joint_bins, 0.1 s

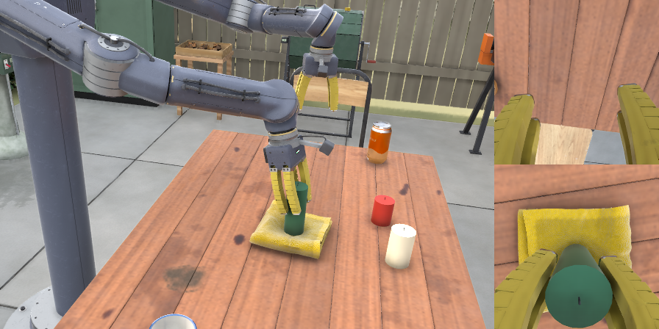R joints 70 2 -83 40 -141 79 20, 806 -39 823, 28 -1 -96, -1 -100 1, 42. L joints 66 37 -61 72 108 -119 8, 699 350 923, 0 0 -100, -87 -50 0, 81. Camera 1113 -926 1370, -40 81 -44, 89 46 4

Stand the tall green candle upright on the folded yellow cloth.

131 131 127 136 128 132 130 171 128 128 128 128 128 128 128 185
